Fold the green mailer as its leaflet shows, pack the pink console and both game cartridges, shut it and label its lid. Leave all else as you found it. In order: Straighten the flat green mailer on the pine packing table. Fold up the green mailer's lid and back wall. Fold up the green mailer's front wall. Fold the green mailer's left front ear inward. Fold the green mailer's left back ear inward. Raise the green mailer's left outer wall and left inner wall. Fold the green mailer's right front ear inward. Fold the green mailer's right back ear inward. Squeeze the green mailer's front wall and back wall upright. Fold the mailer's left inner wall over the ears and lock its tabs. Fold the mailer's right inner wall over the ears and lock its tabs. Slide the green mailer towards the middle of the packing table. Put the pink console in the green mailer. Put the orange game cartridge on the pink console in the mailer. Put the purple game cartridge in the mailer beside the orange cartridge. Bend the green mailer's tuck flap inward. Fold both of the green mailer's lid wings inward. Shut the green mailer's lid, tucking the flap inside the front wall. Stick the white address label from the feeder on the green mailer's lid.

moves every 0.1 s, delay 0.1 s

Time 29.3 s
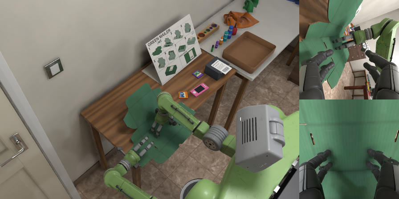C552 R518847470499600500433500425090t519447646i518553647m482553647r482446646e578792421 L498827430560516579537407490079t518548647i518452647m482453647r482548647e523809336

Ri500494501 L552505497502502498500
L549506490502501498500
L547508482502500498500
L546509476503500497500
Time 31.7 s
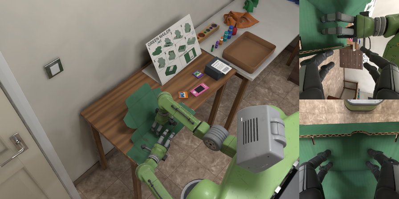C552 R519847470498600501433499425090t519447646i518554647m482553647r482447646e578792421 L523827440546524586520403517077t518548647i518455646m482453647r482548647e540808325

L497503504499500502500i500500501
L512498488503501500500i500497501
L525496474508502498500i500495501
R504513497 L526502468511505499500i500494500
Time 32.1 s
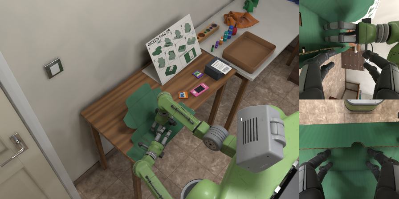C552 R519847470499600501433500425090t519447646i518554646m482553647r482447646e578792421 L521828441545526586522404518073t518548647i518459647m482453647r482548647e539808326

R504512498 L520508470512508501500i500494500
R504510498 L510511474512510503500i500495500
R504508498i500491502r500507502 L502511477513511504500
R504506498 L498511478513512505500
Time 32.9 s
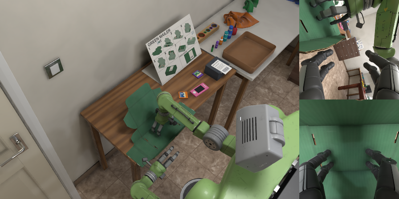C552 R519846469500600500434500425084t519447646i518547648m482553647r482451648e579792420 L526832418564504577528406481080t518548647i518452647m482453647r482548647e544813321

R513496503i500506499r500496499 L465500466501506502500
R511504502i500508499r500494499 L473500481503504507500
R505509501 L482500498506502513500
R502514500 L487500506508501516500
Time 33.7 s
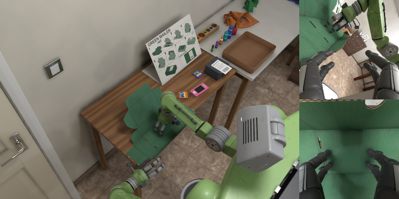C552 R523847471499600501434500425089t519447646i518553646m482552646r482447646e581793420 L507833408568513572551421466080t518548647i518452647m482453647r482548647e532812328

L487500509508500516500
Ri500501501 L487501509508500516500
L486501509508500516500
L486501508508500516500
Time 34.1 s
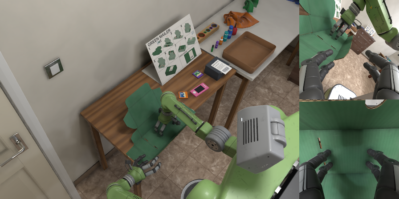C552 R523847471499600501434500425089t519448646i518553646m482553646r482447646e581793420 L502833411564520574568441457080t518548647i518452647m482453647r482548647e529813330

Rr500499501 L486500508508500517500
L487500508508500517500
Rr500499502 L487500509508500516500
Ri500501502 L487501509508499516500
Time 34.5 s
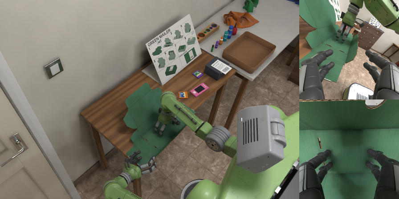C552 R523847471499600501434500425089t519448646i518553646m482553646r482447646e581793420 L496833414559526577580465451080t518548647i518452647m482453647r482548647e527814331

Rm500501501 L487501509508499516500
L488501508508500516500
Ri500502501 L488501508507500515500
Rm500499500 L492501506504500510500
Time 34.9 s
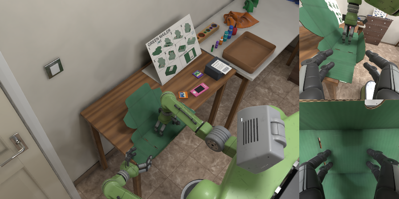C552 R523847470499600501434500425089t519448646i518552647m482554647r482447647e581793420 L490834417552530580585491448080t518548647i518452647m482453647r482548647e525815332

hold
hold
Ri500503501 L500500501
Rm500499499
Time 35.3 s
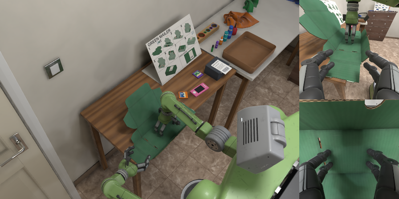C552 R523847471499600501434500425089t519448646i518552647m482553647r482447647e581793420 L488834419549531581585500448080t518548647i518452647m482453647r482548647e525815332

hold
Rr500498500
Rm500501500
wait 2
Ri500503500 L499501502
hold
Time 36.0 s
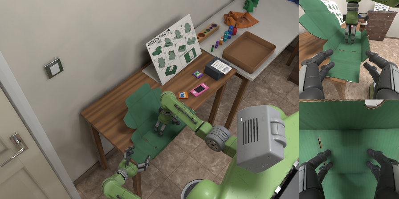C552 R523847471499600500434499425089t519447646i518553647m482553646r482447646e581793420 L488834419549531581585500448080t518548647i518452647m482453647r482548647e525815332

L499501502
Ri500503501
Rr500498501
hold
Ri500504501 Lt500503500i500497500m500496500r500503500
Lt500517499i500483499m500482499r500517499
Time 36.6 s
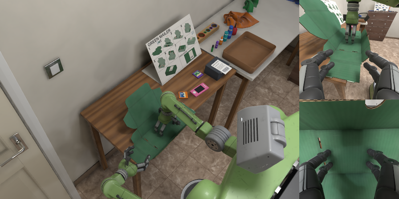C552 R523847471499600500434500425089t519447646i518553646m482553646r482447646e581793420 L488834419549531581585500448080t518548647i518452647m482453647r482548647e525815332

Lt500535492i500464492m500464493r500537492
Rr500497501 Lt500544484i500455485m500457487r500547484
Lt500535482i500462482m500462482r500537483
Lr500522487
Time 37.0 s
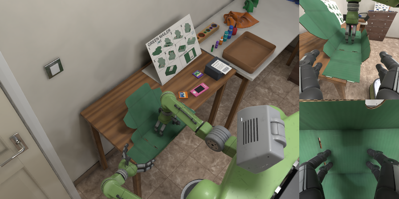C552 R523847471499600500434500425089t519447646i518553646m482553646r482447646e581793420 L488834419549531581585500448126t518588637i518413639m482414639r482588638e525815332

Lt500509492m500489492
Rr500497501 Lt500506494
Lt500502497
Lt500501499
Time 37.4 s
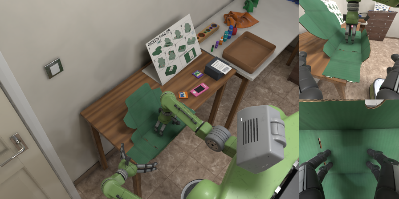C552 R523847471499600501434500425089t519447646i518553647m482553646r482447647e581793420 L488834419549531581585500448126t518601627i518399629m482398629r482602629e525815332

L500503504501500502500
Ri500505501 L502506509502499505500
L504509513503498508500
L504510514503498509500
L504509514503499508500
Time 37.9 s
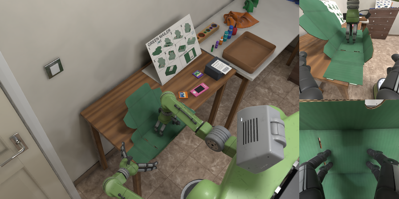C552 R523847471499600500434500425089t519447646i518553647m482553646r482447647e581793420 L489836422546532583586507449126t518601627i518399629m482398629r482602629e526816332

Rr500496501 L504509514503499508500
L508505515504497510500
Ri500505500 L515497516505493511500
L511493514505491510500
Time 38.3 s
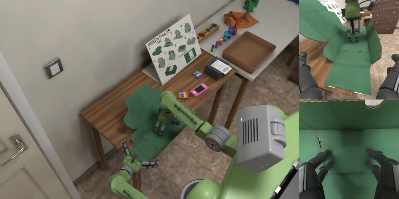C552 R523847471499600500434500425089t519447646i518553647m482553646r482448647e581793420 L491839428540533585585521452126t518601627i518399629m482398629r482602629e529818331

L495494512504490507500
L482496511502489505500
Rr500495500 L478498510501489503500
R501513499499500499500 L481499515501490502500
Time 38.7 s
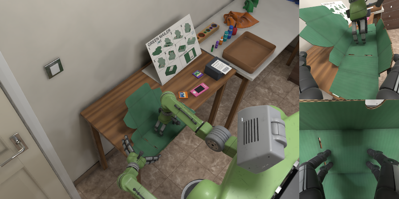C552 R523847471499600501434500425089t519447646i518553647m482553646r482448647e581793420 L490836433523532592588534466126t518601627i518399629m482398629r482602629e535819328

Ri500506500 L486501523500493500500
L493503526499496497500
L501507523498498493500
Rr500495500 L507510519497499490500
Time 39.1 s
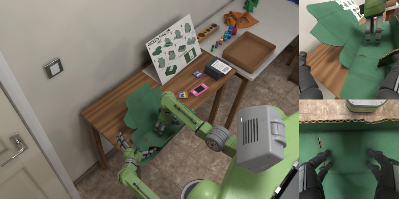C552 R523847471499600501434500425089t519447646i518553646m482553646r482447647e581793420 L483836441514532594591533475126t518601627i518399629m482398629r482602629e532819332

L508510517497499489500
L509510515497500489500
L510511512496500489500
L511511510496499488500
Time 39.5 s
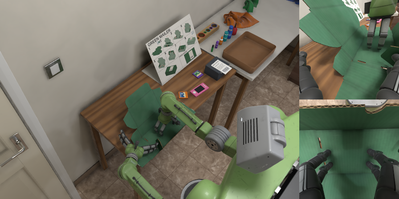C552 R523847471499600501434500425089t519447646i518553646m482553646r482447647e581793420 L487840448519533592595518474126t518601627i518399629m482398629r482602629e529818336

L512512509496499488500
L511509509497500491500
L511504509499500496500
L503502503r500501499
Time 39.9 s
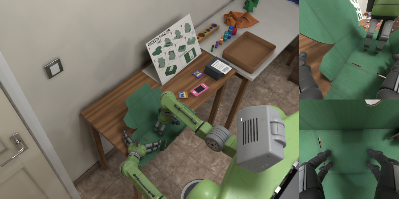C552 R523847471499600501434500425089t519447646i518553646m482553646r482447647e581793420 L491844451525534591596501473126t518601627i518399629m482398629r482601629e528817338

Rr500494500 L489501494
L478501486r500502498
Ri500506501 L476501481
L477500479
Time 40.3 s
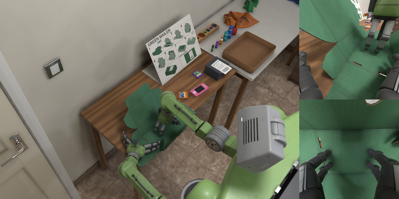C552 R523847471499600501434500425090t519447646i518553646m482553646r482447646e581793420 L488845449525534591596501473126t518601627i518399629m482398629r482602629e527817338

L477500479r500501499
L488500479499504499500r500501500
L507500479499512498500
Ri500507500 L521499479499518498500
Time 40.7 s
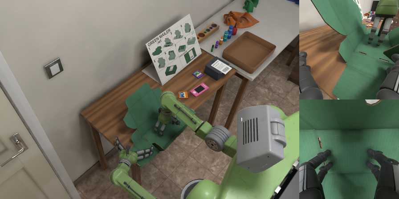C552 R523847471499600500434500425089t519447646i518553647m482553646r482447646e581793420 L480844440527534590596500471126t518601627i518399629m482398629r482603628e524817337

L526498479499520498500
L527498480498521498500r500499500
L526499482498520498500
Rr500494500 L513497498497514496500
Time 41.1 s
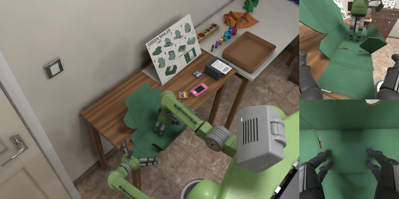C552 R523847471499600500434500425089t519448646i518553647m482553646r482447646e581793420 L491844430551534579585497447126t518601627i518399629m482398629r482603629e522816337

L491493524494505492500
L484489537492501491500
L497490532491503491500
L517492511492506493500
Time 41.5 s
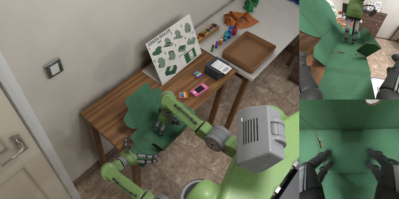C552 R523847471499600500434500424090t519448646i518553647m482553646r482447646e581793420 L491841436563534570577485438126t518601627i518399629m482398629r482602629e512811346

L532494485494506495500
L537497474497504497500
L536500482499503499500
L532505497503503502500
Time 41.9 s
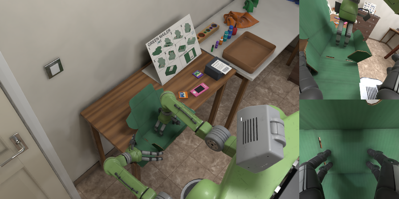C552 R523847471499600500435500424090t519448646i518553647m482553646r482447646e581793420 L502838433570534563571474435126t518601627i518398629m482398629r482602629e516810345

Rr500494501 L528510512508505507500
L523515520512507510500
L517516523514508511500
L511513521511506509500
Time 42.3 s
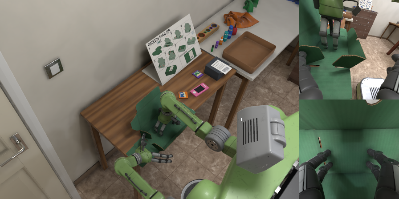C552 R523847471499600500435500424089t519448646i518553647m482553646r482447647e581793420 L514841436571535562569487428126t518601627i518398629m482398629r482602629e523814342

L507507517
L502502505
L495500489500500500500
Ri500507500r500494500 L487500476500498500500
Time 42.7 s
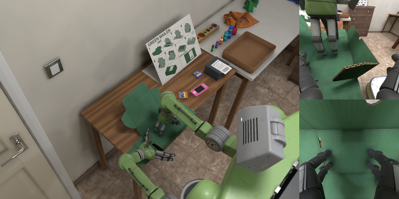C552 R523847471499600501435500424090t519448646i518553647m482553646r482447647e581793420 L517845442571534561565500424126t518601627i518399629m482399629r482602629e522814346

L480500469500494500500
L482501474500494500500
L491501487
hold
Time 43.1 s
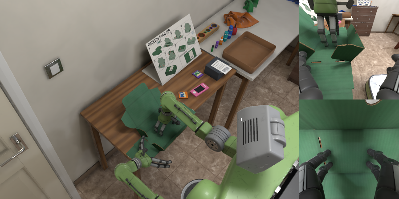C552 R523847471499600501435500424089t519448646i518553647m482553646r482447647e581793420 L510845430567534566570500429126t518601627i518399629m482398629r482602629e525816338

hold
hold
Rr500495499
hold
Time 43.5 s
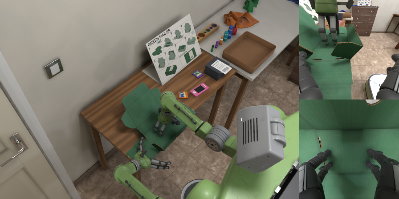C552 R523847471499600501435500424090t519448646i518553647m482553646r482447647e581793420 L510845430567534566570500429126t518601627i518399629m482398629r482602629e525816338

hold
Ri500507500 L491492491497493503500t500494505i500507504m500507504r500493504
L482484482496488506500t500489510i500513508m500513508r500487508
L480482482501493510500t500488510i500513509m500513509r500487509
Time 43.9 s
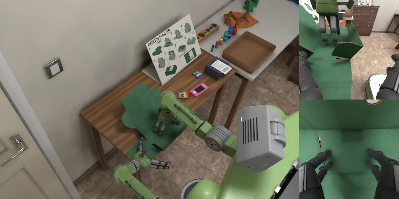C552 R523847471499600500435499424090t519448646i518554646m482553646r482447646e581793420 L508844428564536568573500431126t518600628i518400630m482400630r482600630e526816336

Rr500495501 L481485487507502513500t500488509i500512508m500512508r500488508
L482486490510506514500t500487509i500511508m500511508r500489508
L482486491511507514500t500488507i500514508m500514508r500486508
L482486491511507514500t500490506i500513506m500513506r500487506
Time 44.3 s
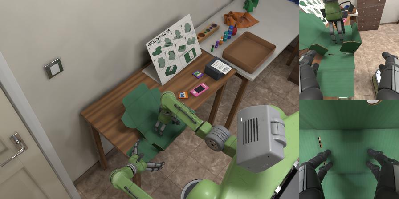C552 R523847471499600500435500424090t519448646i518553646m482553646r482447646e581793420 L500837422555541572573518434126t518584641i518415640m482415640r482585640e528815332

L482486490511507514500t500491503i500514504m500513504r500487504
L482486490511507515500t500493502i500510502m500510502r500490502
L483486491511507515500t500494501m500507501r500493501
Rr500495501 L486488492511507514500t500496500i500505500m500506500r500494500
